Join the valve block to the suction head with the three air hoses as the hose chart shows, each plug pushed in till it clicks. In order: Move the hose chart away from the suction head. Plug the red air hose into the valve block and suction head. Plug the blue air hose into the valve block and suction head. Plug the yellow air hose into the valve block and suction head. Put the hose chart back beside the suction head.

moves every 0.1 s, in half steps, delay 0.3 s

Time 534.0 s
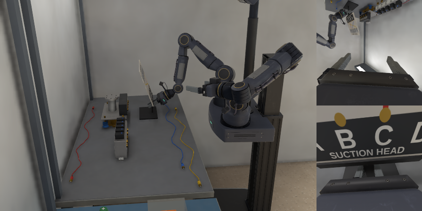C522 R479704747413550496495500600024e545601769 L539615585435510575424495435110e637585585

R502466500
R502462498
R502470500499500504500
hold
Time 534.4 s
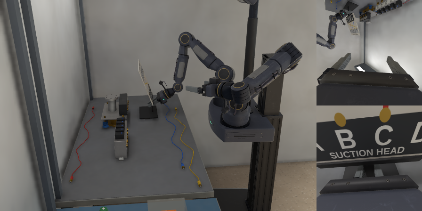C522 R479702747414551496495500600024e547598769 L539615585435510575424495435110e637585585

R502492500
hold
hold
hold
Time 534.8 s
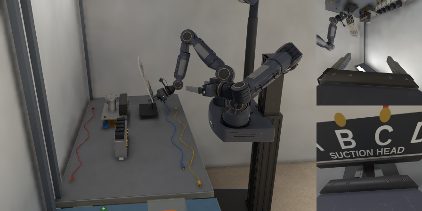C522 R479698747414550496495500600024e549595768 L539615585435510575424495435110e637585585

R504484515500506502500
R508472531500512502500
R511466552500520502500
R514470569500526502500
R512476581499532504500
R511480593502536502500
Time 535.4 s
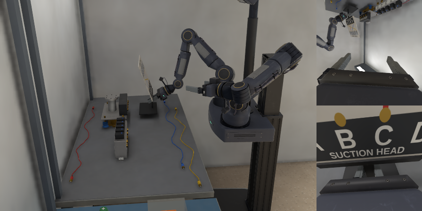C522 R480696750414550499499500600024e551593768 L539615585435510575424495435110e637585585

R506486596502538502500
R498490595502538502500
R486500585500536502500
R469506574502536502500
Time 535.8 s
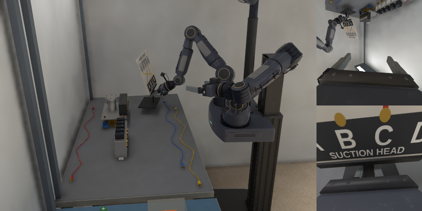C522 R482692766415550518521500598024e556589768 L539615585435510575424495435110e637585585

R457510556502534502500
R451510543502532502500
R450512535502528502500
R453514530502526502500
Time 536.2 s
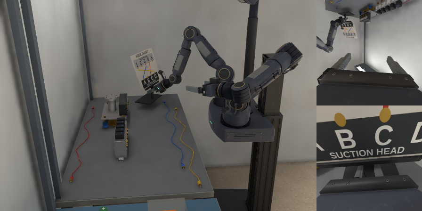C522 R479692784424550540547500588024e553591767 L539615585435510575424495435110e637585585

R458514522502522502500
R467514517502516502500
R478518511502512502500
R487518506
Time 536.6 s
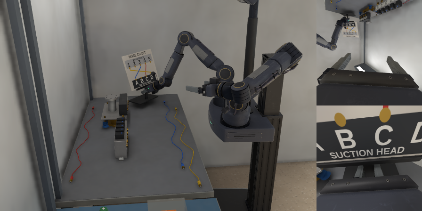C522 R469696793434550556565500576024e543597761 L539615585435510575424495435110e637585585

R494516501502502500500
R500512502
R502510500
R502506500
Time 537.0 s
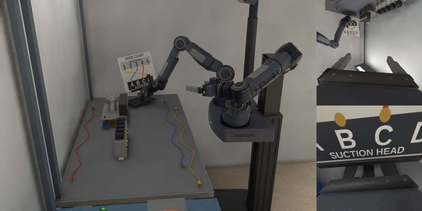C522 R463701796440550562572501569024e537603758 L539615585435510575424495435110e638585585

hold
hold
hold
R502500500500502500526
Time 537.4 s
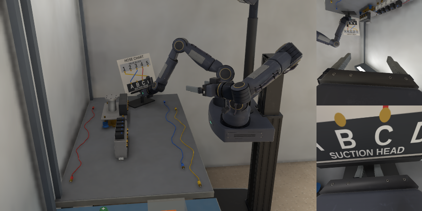C522 R463704796440550563572500569024e535606758 L539615585435510575424495435110e638585585

hold
hold
hold
hold
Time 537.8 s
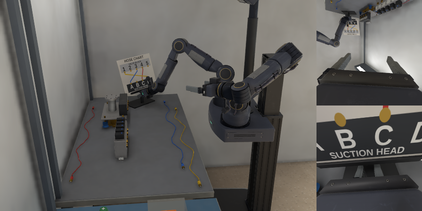C522 R462704796441550563573500569024e535606758 L539615585435510575424495435110e638585585

hold
hold
hold
R502500500
hold
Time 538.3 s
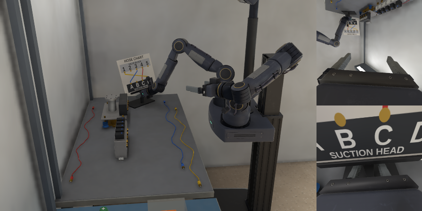C522 R463704796441550563573500569050e535606758 L539615585435510575424495435110e637585585

R504496499
R514486488
R524474475498498502500 L502498500
R534458459494494501500 L500498500498500500500
R540442447490490501500 L498498500
R535428440482486501500 L496498501496502499500
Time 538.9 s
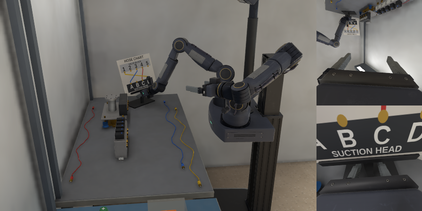C522 R464703794440550563573500569050e535605757 L539615585435510575424495435110e637585585

R525422443473480502500 L492500501494502499500
R511424453469476502500 L490500501494502497500
R502430460467474501500 L490498501494502497500
R495434467468476499500 L490498503492502499500
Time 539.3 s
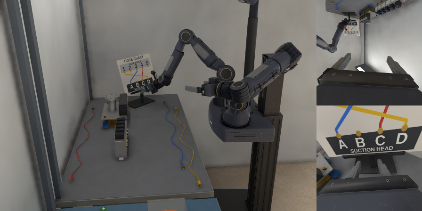C522 R471691783435555553567508574050e545592757 L538615585435511575424494436110e637584584

R493434467468476499500 L488498502492500499500
R491430466470474500500 L484500502490500497500
R489428464470474500500 L480500501488502496500
R484424459470474496500 L471502502484504496500
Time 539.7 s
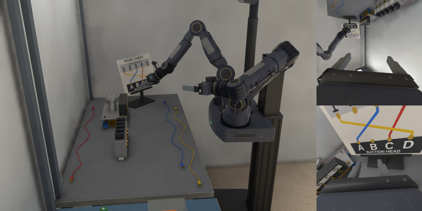C522 R471676775428564527553526581050e562580760 L535615585437516576423491437110e634583584

R482422457473476494500 L465504503481504493500
R480420457475478490500 L463504503481504493500
R483428465479482489500 L469500504482502495500
R486436470484486487500 L475498502484502496500
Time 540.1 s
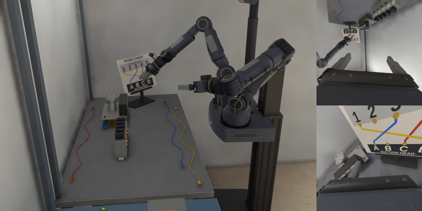C522 R468661767426568500539543582050e571574758 L530616585439525575421488439110e629580584

R489446476486488488500 L481496503486502496500
R491454480489490490500 L485498504490502497500
R494466487491494493500 L490498503494502499500
R497478493494496497500 L496498501
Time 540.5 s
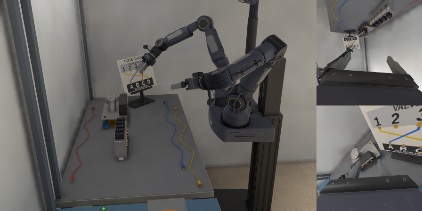C522 R464647759433572482533551579050e572572751 L523616585442537572419484443110e621576586

L500498500498500500500
hold
hold
L504498503
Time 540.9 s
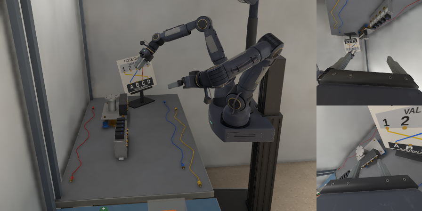C522 R462641757437573475532554578050e570572750 L521616586443540571419483445110e617575587

hold
B503500501
L502498500 B512501502
R500500500 B525502505
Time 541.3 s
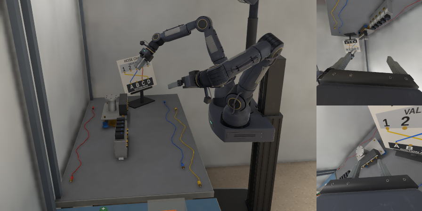C522 R462641757437573475532554578050e570572750 L521616586443541571419483444110e617575588

B538503507
B548504509
B556505511
B564506513
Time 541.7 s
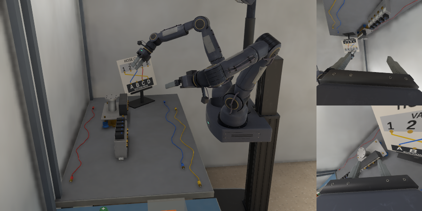C522 R455641755437573474531554578050e565572749 L516615585442540570419482444110e613575587

B565505513
B566505513
B561505512
B555505510
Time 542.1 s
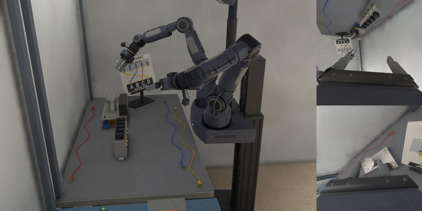C522 R428641748438573472528554579050e540572746 L494616580440541569421482441110e593575586

B548504509
B537503507
B523502505
B510501502
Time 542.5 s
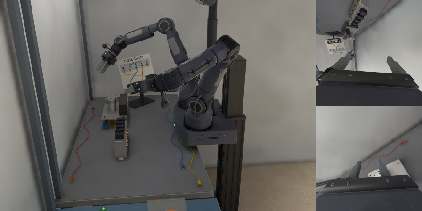C522 R401641740439573470526554580050e512572742 L472616574437541567423483438110e571575584

hold
hold
hold
hold
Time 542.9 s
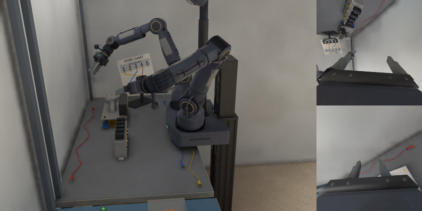C522 R392641737439573469525554580050e501572740 L466616572437541566424483438110e562575582

hold
hold
hold
E493508
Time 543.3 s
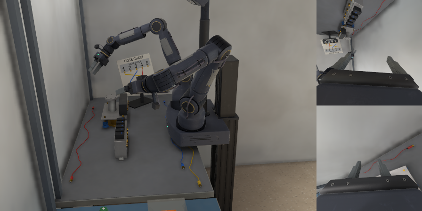C522 R392641737439573469525554580050e500572740 L465616572437541566424483438110e561575582

E475528
E456550
E449558
E460546
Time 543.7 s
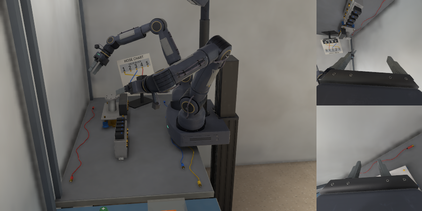C522 R392641737439573469525554580050e500572740 L465616572437541566424483438110e561575582

hold
hold
hold
hold
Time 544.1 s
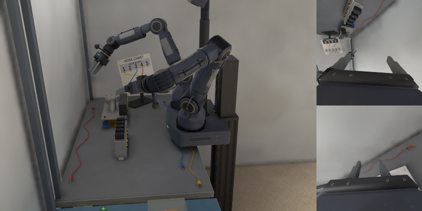C522 R392641737439573469525554580050e500572740 L465616572437541566424483438110e561575582

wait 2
R500508508500504498482 L492508506494500498460
R500516516500510496500 L480518512488502494460
R498528526500516492500 L468528517480504492460
R499536532500520488500 L460536519474504490500
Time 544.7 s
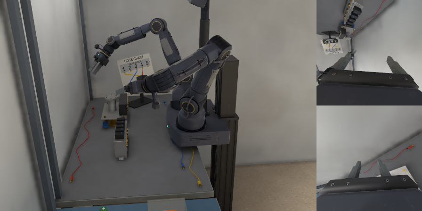C522 R392641737439573469525554580050e500572740 L465616572437541566424482438110e561575582

R499542538500522488500 L452546521470504486500
R499544542500524488500 L446554521468504485460
R499546544500526486500 L444558517466504485460
R503548542502526486500 L444566513466506485462
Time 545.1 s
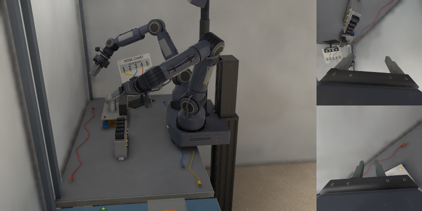C522 R391648743441577477538552576032e497573738 L458623576442555560421478443091e554572585

R505550540502526486500 L442572505466506483500
R507552538502526488500 L442578499466506483500
R507552538500524488500 L442582493466508485500
R507550534500524488500 L442584489466508485500
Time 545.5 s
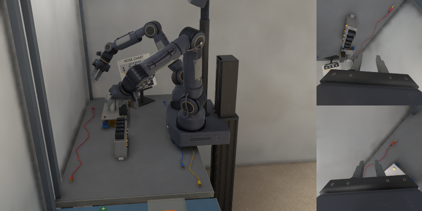C522 R391658752445583488556547568032e491576736 L445636579451573547416475452034e535566596

R505550532502528488500 L440586485466508485500
R500548526504528488500 L438582485466508485500
R496546524504528486500 L438578481468508487500
R492546522502530486500 L436576481466508487500
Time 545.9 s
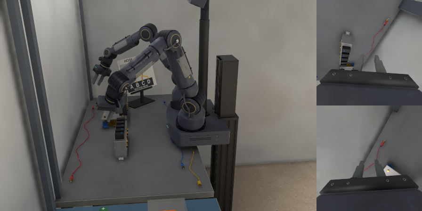C522 R392669759452588497572541557032e485580733 L432654577462588529411474463032e511569607

R488546520502532486500 L434574479466508487500e405568540
R486544518504532486500 L434570479466508487500
R486544516504532486500 L436570477466508487500
R486544514504530488500 L440568477468508487500
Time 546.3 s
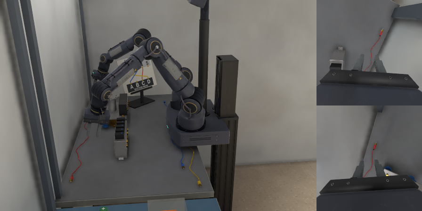C522 R391679764461592508586532541032e476587727 L419671574473596510406476475032e490579614

R486542514504526488500 L446562481472508490500
R488540512502522490500 L454556481476506492500
R490538512502518492500 L462550483482504496500
R492536510502514494500 L470546486486504496500
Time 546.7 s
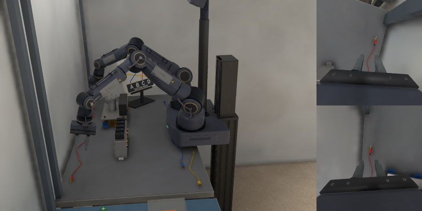C522 R387689767474595518595523521032e465598720 L405686569483598489403481486032e473595621

R494530508502510496500 L478538490490504498500
R496526508500508498500 L486530490492502498500
R498520506500504500500 L492522492
R498514504 L496516496498500500500
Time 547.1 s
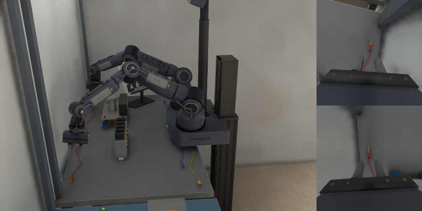C522 R385697769482596522598516509032e459610719 L397696566486596477402484491032e465609623

hold
hold
hold
hold
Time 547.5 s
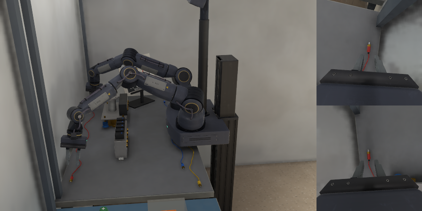C522 R384701771483596523599516507032e457614720 L396701565487596475402485492032e462615623

hold
L504496498
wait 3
R500506500500502500488 L502506498500500500488
R498514502 L504514494
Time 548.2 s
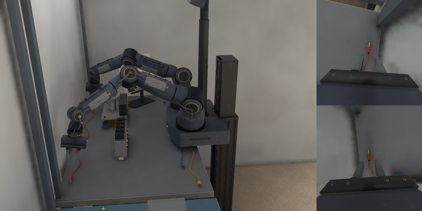C522 R384701771483596523598516507032e457614720 L396701565487596475402484492032e462615623

R496524504 L502526492
R494530506e486536504 L500534490500502500500
R494540508 L498540488
R494542510 L498542486
R494540510500500500500 L498542490
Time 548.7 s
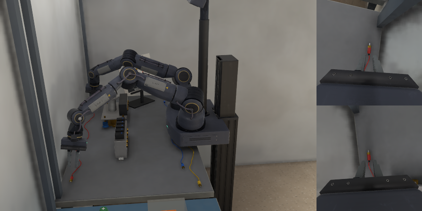C522 R383704771483596523599516506020e455617721 L396704564487596475402484492020e462616622

R496534510 L498536490
R498526506 L498524492
R500518504 L500516494
L500506498
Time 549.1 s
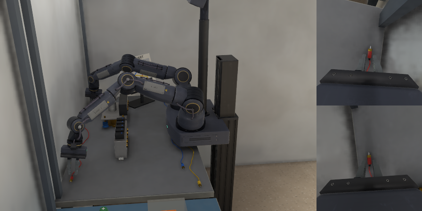C522 R381714773484596523599515506020e453626723 L395714561487596475401485493020e459624618

L502502500
hold
R502502502500500500480 L502502500500500500480
hold
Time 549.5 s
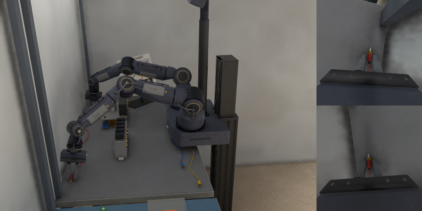C522 R381716774484596523599515506020e452628724 L394716560487596475401484493020e459626617

hold
hold
R502502500
hold
R504502500 L504504500
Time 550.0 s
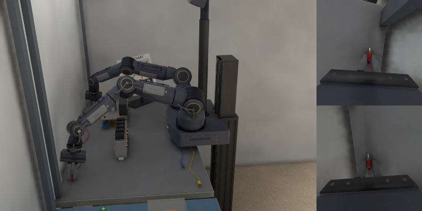C522 R380716774484596523599515506013e452628724 L394716560486596475401484493012e459626617

R504492500 L504492500e500504508
R504478500 L504480500e502496508
R502466500 L504468500
R502464500 L504464500
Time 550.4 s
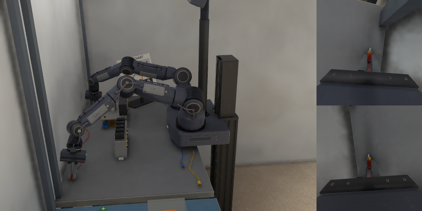C522 R380716774483596523599516506011e452628724 L394716560486596475402484493011e459625617

R504476500 L502474500
R502484500 L502486500
L502494500
hold
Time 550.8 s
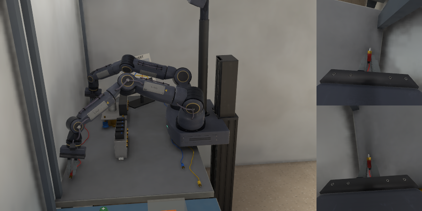C522 R380710774484596523599515506011e453625724 L394710560487596475401484493011e459623619

hold
R506480500 L504482500
R508458502500498500500 L508464500498502502500
R512430502500494502500 L516442500498508502500
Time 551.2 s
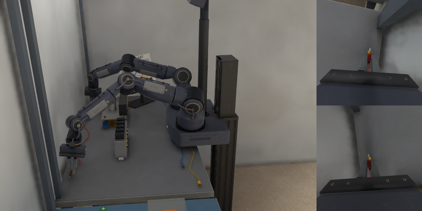C522 R380709774484596523599515506011e453623724 L394709560487596475401485493011e460622619

R518414504500490502500 L524434500496512500500
R522398506502486502500 L528424500496514500500
R524392506502484500500 L532422503494514500500
R526390506500484500500 L536420503494516502500
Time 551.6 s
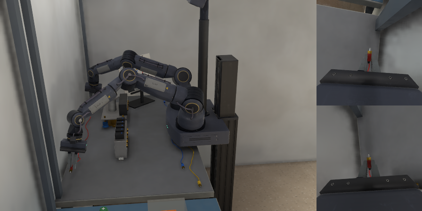C522 R382700775482596522598516509011e455618724 L396701560485595474401484497011e462616620

R528390506498482502500e538438505 L538422503494518502500
R530394508500482502500e540444505 L538424501494518500500
R530392506500482502500 L538424501494518500500
R530394506500482500500 L538428505494518500500e546450513
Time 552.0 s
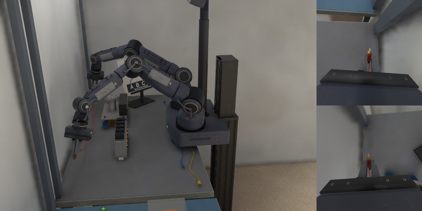C522 R386678776479596521597517520011e463602724 L403685561481594472402483509011e469602623

R534394507500480500500 L540428505494518500500e548450513
R540392503500476502500 L542428509494520500500e554448511
R548394501500474502500 L548428511494520500500e560448507
R554402497502472500500 L552432515494522498500e564452507
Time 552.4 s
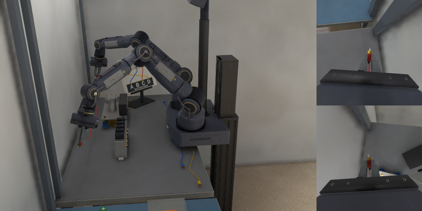C522 R392656777475595517593518533011e472590726 L410670561477593471404483522011e479589625

R562406495502470500500 L554434521496522496500
R572418491502468498500 L556442527496524494500
R580428487502464498500 L559450533496524492500
R586442481502464496500 L559462537496524490500
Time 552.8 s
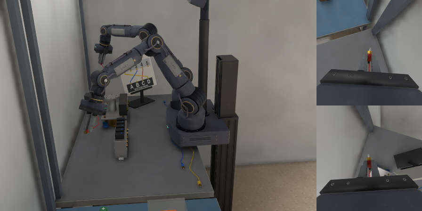C522 R402634777471595513584519550011e485579728 L420656564473592471409485538011e492578627

R588456477502462496500 L559472539496522490500
R592472473502462496500 L557484543498520488500
R592484471502462496500 L555492549498520488500
R593502467502464496500 L555502555498524488500
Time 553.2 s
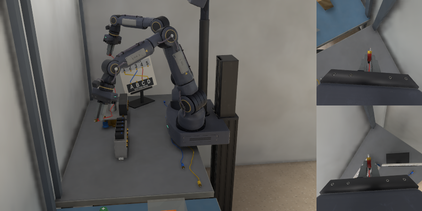C522 R419620774470595507569517570011e503569732 L432646571473592473416491554011e508569628

R593518463500462496500 L557514565498526490500
R585538459498464498500 L557530575498528492500
R575554455498466498500e578558611 L553544583498530492500
R563568451498470498500e559552581 L547554583500530494500
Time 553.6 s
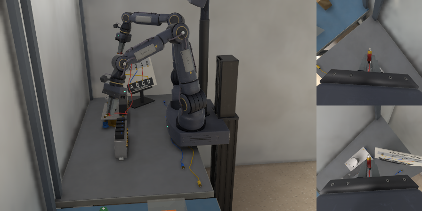C522 R438619768471596500548514587011e527566744 L444645581476594476426498567011e522565629

R553574451498474500500 L541560581500528498500
R543580453496478500500 L537564581502528500500
R537586455496480500500 L535568583502528500500
R529592456494484502500e512516518 L529572580502528500500
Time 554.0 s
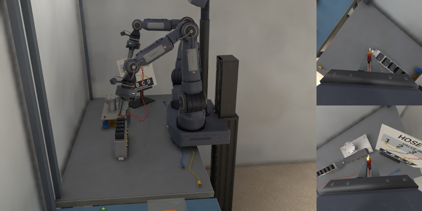C522 R452631759473596492526515595011e545577767 L454655598476595480441502581011e533564632

R523594456494486502500e502512514 L527576580502528500500
R519592458494486502500e490502506 L523574576502526502500
R517596456496486502500e478494498 L523576576502526502500
R515594458496488502500 L521574576502524502500
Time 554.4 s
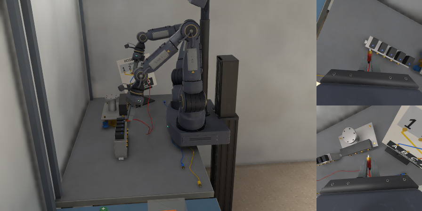C522 R458650749473595485513519597011e550581772 L460670615472595485459502591011e536564634

R513590460496488502500 L519570572502524502500
R511582464494490502500e448488491 L517564564502522502500
R511576468496490502500e446500505 L513560558502520500500
R506564474496492502500 L509554552502516500500
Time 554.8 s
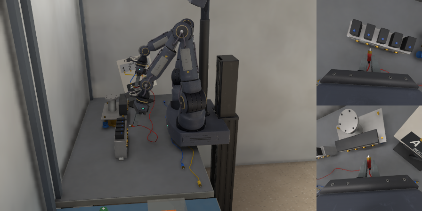C522 R461670741474594480503522598011e545580772 L465686631469595491476501597011e529566640

R502554478498494502500 L505546542502514500500
R500544480498496500500 L503536532502510500500
R498536482498496500500 L500528524502508500500
R496526490 L498520514502506502500
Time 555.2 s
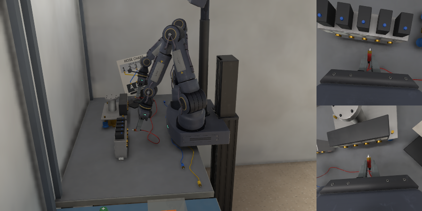C522 R463685735474593475497525597011e534580772 L467698643467594495489501599011e518570647

R496516494 L496514506
L498506502
hold
hold
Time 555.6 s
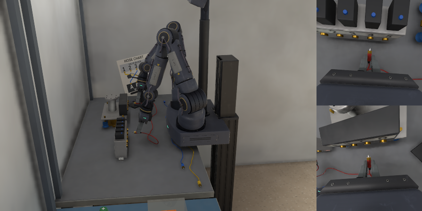C522 R462693732475593473494526596011e526584777 L467704648467594498495500600011e511574651

hold
hold
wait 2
L500500496
hold
